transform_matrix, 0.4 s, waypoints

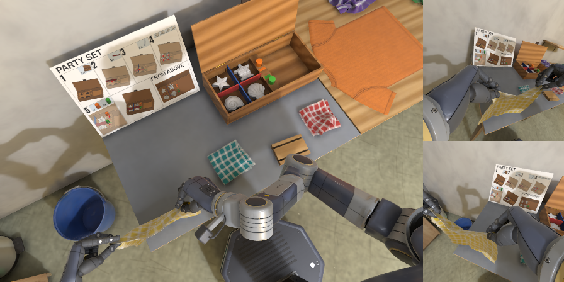R 401 221 238, 2 54 -84, 100 5 5, 0, tips 16 38 125, 24 48 125, 7 50 126, -10 43 56, -22 42 51. L 398 413 237, 4 -82 -57, -100 -1 -6, 0, tips 15 -40 126, 26 -51 126, 5 -48 125, -10 -43 56, -22 -41 51. Base. Camera 303 173 946, 29 -14 -95, -47 -88 -1
right matrix: -0.073 0.997 0.016 0.401 0.838 0.052 0.543 0.221 0.541 0.053 -0.839 0.238; gripper: 0.000; thumb: 0.016 0.038 0.125; index: 0.024 0.048 0.125; middle: 0.007 0.050 0.126; ring: -0.010 0.043 0.056; little: -0.022 0.042 0.051
left matrix: -0.045 -0.998 0.040 0.398 -0.575 -0.007 -0.818 0.413 0.817 -0.060 -0.574 0.237; gripper: 0.000; thumb: 0.015 -0.040 0.126; index: 0.026 -0.051 0.126; middle: 0.005 -0.048 0.125; ring: -0.010 -0.043 0.056; little: -0.022 -0.041 0.051
base: 0.000 0.000 0.000

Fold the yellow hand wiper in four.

right matrix: -0.065 0.998 0.005 0.412 0.838 0.052 0.543 0.220 0.542 0.040 -0.840 0.213; thumb: 0.016 0.057 0.118; index: 0.022 0.041 0.122; middle: 0.006 0.041 0.122; ring: -0.011 0.042 0.056; little: -0.021 0.041 0.052
left matrix: -0.029 -0.999 0.029 0.409 -0.578 -0.007 -0.816 0.412 0.816 -0.040 -0.577 0.212; thumb: 0.016 -0.059 0.119; index: 0.022 -0.042 0.122; middle: 0.005 -0.041 0.121; ring: -0.010 -0.042 0.056; little: -0.021 -0.041 0.051
